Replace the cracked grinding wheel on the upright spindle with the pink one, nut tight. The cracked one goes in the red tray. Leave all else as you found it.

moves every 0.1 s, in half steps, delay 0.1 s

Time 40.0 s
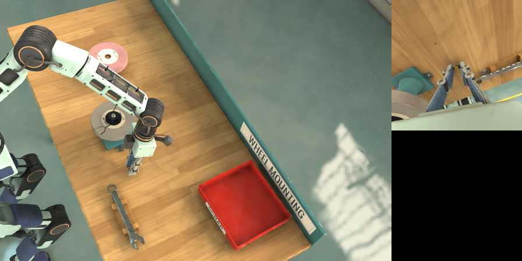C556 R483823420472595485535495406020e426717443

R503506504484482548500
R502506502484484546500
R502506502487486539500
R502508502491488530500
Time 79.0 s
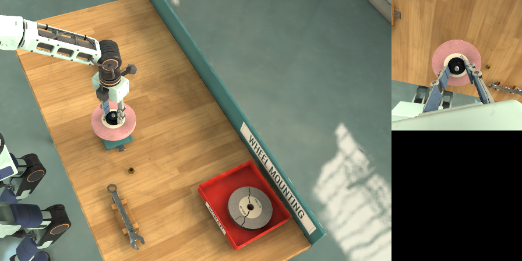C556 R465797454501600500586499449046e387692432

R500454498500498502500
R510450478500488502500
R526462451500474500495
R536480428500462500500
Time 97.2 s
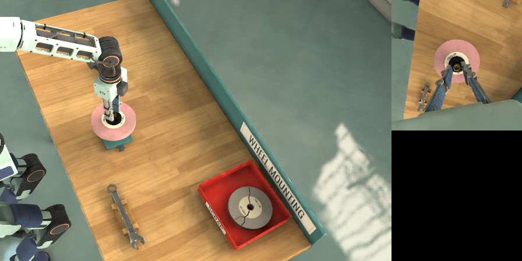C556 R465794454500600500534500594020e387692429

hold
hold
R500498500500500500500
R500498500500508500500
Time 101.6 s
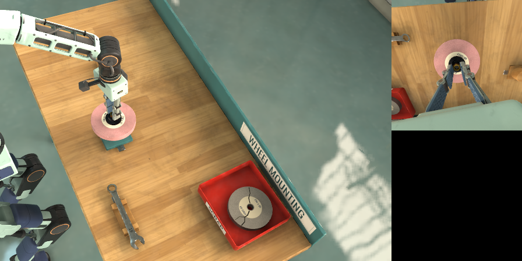C556 R465794454500600500435500576028e385692436

hold
hold
R500500500500474500500
R500500500500428500500
R500500500500396498500
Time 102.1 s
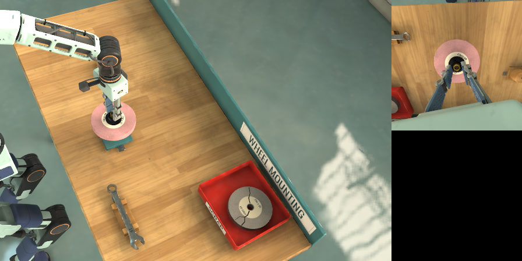C556 R465794454500600500424500565028e385692436

R500500500500386498500
R500500500498382500500
R500502500498384500500
R500502500498384500500
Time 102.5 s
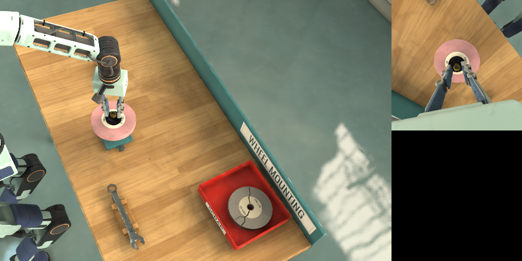C556 R465794454500600500401500485028e385692435

R500500498500384500500
R500498500500382500500
R500500500500384498500
R500500500498386498500
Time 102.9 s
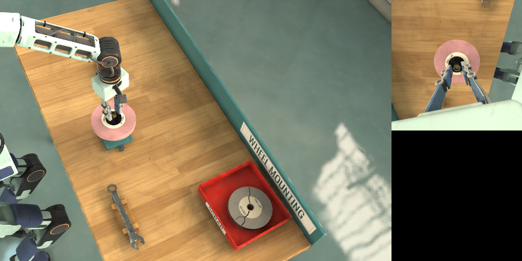C556 R465794454500600501439501421028e385692434

R500500500498384500500e506500489
R500500500498384500500
R500500498498384500500
R498500502500384500500
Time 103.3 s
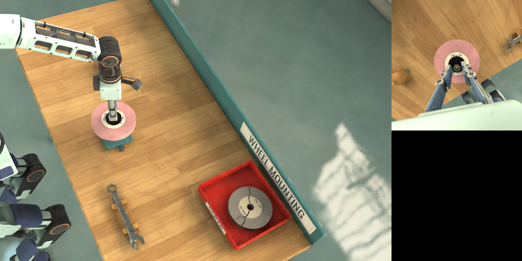C556 R465794454500600500521500402028e386692432

R500500502500384500500
R500500500500384500500
R500500500498384498500
R500500500498384498500
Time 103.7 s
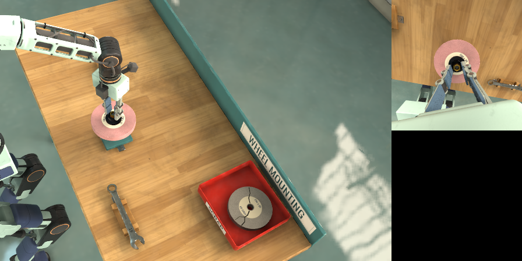C556 R465794454499600501589501454028e386692431

R500500498500384500500
R502500498500384500500
R502500500500384498500
R500500502498384498500
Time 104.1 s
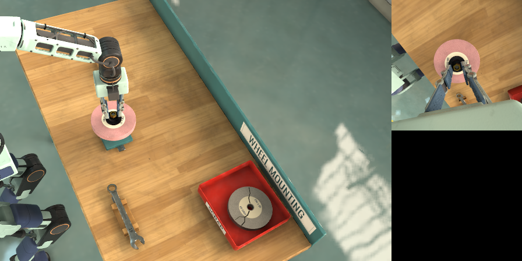C556 R465794454500600500588500548028e387692429

R500500500498384500500
R500500500500410500472
R500500500500456500500
hold
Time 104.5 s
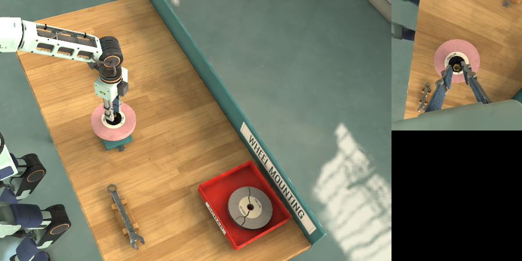C556 R465794454499600500537500593028e387692429

R500500500
hold
hold
R500500500500526500500
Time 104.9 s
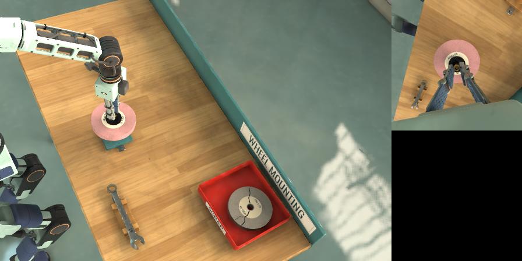C556 R465794454499600500532500595018e387692429

R500500500500572500500
R500500500500604500500
R500500500502614500500
R500500500502616500500
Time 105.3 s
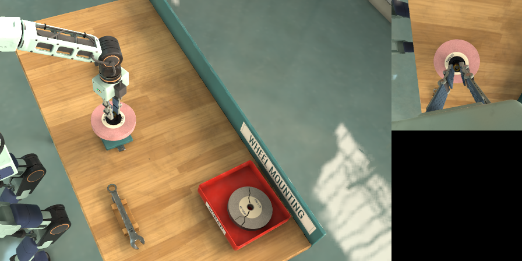C556 R465794454500600500571500570018e387692429

R500500500502616500500
R500500500500614500500
R500500500502616502500
R500500500502616502500
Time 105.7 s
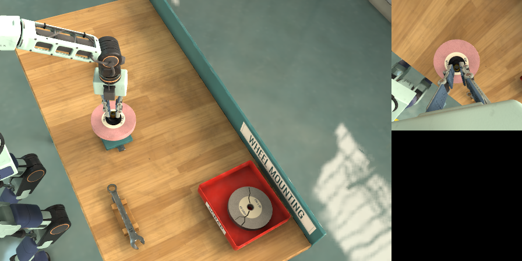C556 R465794454500600500598500480018e386692431

R500500500502616500500
R500500500500616500500
R500500500502614502500
R500500500502616502500
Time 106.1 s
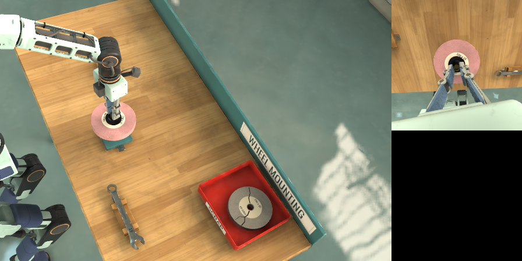C556 R465794454500600500548500412018e386692432

R500500500502618502500
R500500500502616500500
R500500500502614500500
R500500500502616500500
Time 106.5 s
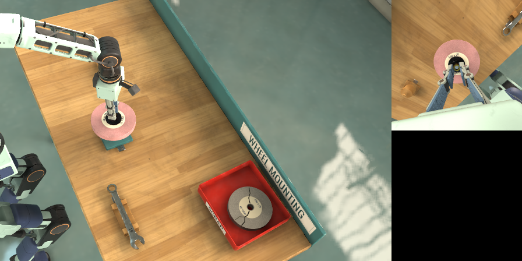C556 R465794454501600500463500407018e385692433

R500500500502616500500
R500500500502616500500
R500500500502616500500
R500500500502616500500
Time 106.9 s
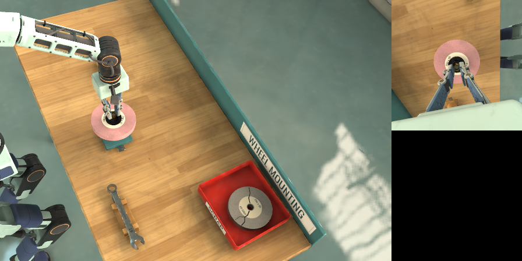C556 R465794454500600499405500469018e385692435

R500500500502616500500
R500500500502616500500
R500500500502616500500
R500500500502590500500
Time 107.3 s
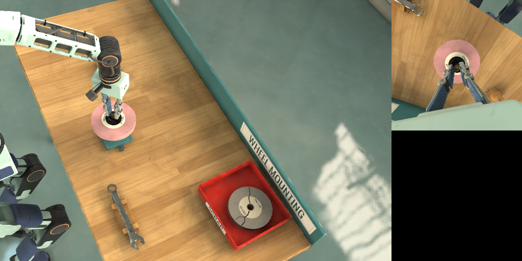C556 R465794454500600499410500543018e385692436

R500500500502544500500
hold
hold
hold
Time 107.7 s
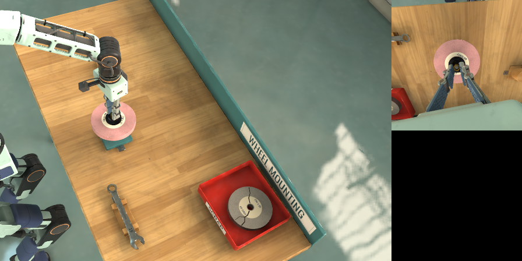C556 R465794454500600500434500576018e385692436

R500500500500500500500
R500500500500500500510
hold
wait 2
R500500500500474500500
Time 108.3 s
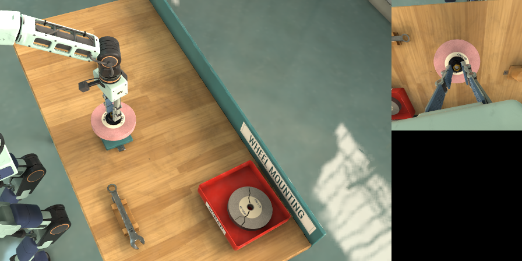C556 R465794454500600500434500576028e385692436

R500500500500428500500
R500500500498396500500
R500500500498386498500
R500500500500384498500
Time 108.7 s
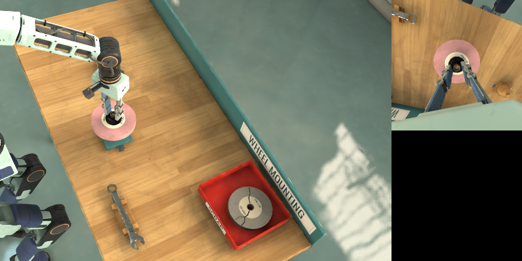C556 R465794454500600500408500538028e385692435

R500498500500382500500
R502500500498382500500
R500500500498384500500
R500500500500384500500
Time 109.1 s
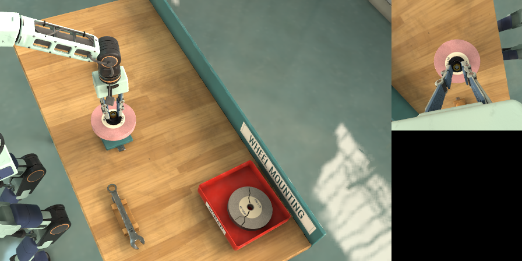C556 R465794454501600500411501454028e385692434

R500500500500384500500
R500500500498384500500
R500500500498384498500
R500500500500384498500
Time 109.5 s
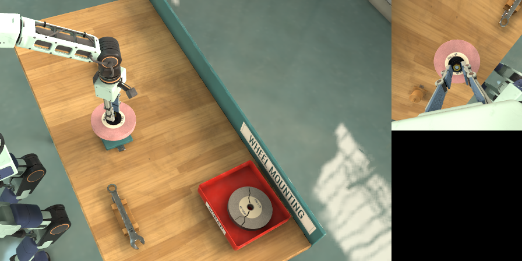C556 R465794454500600500489500401028e386692433

R500500500500384500500
R500500500498384500500
R500500500498384500500
R500500500498384500500
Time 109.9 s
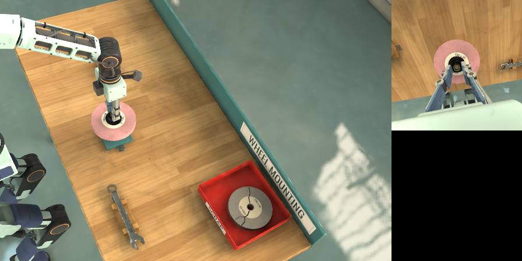C556 R465794454500600501561500421028e386692432

R500500500500384498500
R500500500500384498500
R500500500498384500500
R500502500498386500500
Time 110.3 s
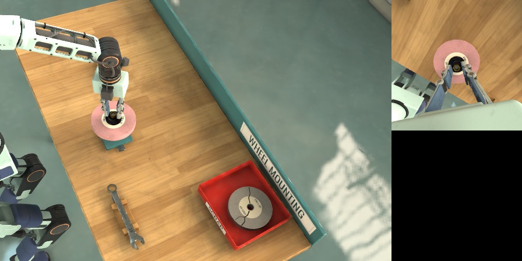C556 R465794454500600500600500507028e387692431

R500500500500386500500
R500498500500384498500e502500487
R500500500500384498500
R500500498498410500472
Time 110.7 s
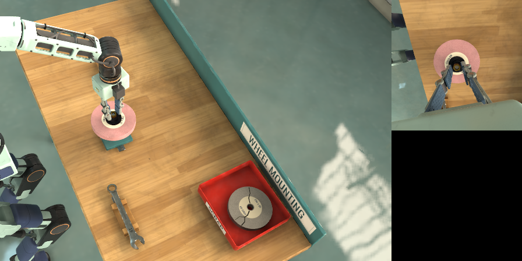C556 R465794454500600500559500580028e387692429

R500500500498456500500
R500500502500490500500
hold
hold
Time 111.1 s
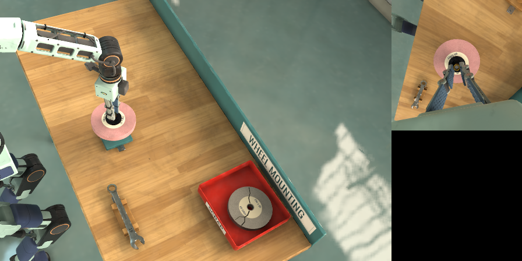C556 R465794454500600500532501595019e387692429

hold
R500500500500526500500
R500500500502572500500
R500500500502604500500
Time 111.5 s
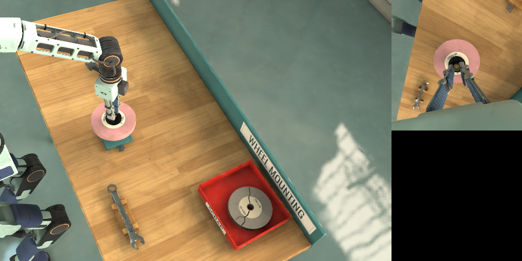C556 R465794454500600500546500589018e387692429

R500500500502614500500
R500500500502616500500
R500500500502616500500
R500500500502614502500
